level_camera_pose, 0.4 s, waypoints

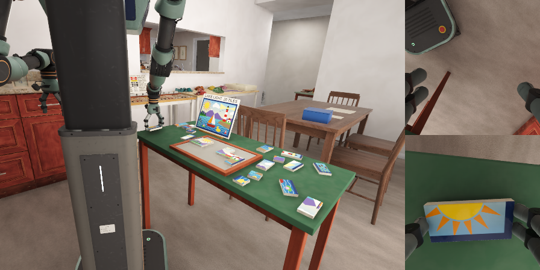R -288 386 1277, 0 100 0, 61 0 80, 92, tips 0 -58 145, 12 52 146, -12 52 147. L -666 237 950, 0 100 0, -97 0 25, 103, tips 0 61 145, 12 -59 147, -12 -59 147. Base. Camera 422, 2 32 95, 100 -5 0
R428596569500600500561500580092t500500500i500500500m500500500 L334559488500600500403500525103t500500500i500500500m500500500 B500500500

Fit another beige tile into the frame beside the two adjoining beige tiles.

R449589561500600500536500593078t500511501i500492500m500492500 L334559487500600500403500525104
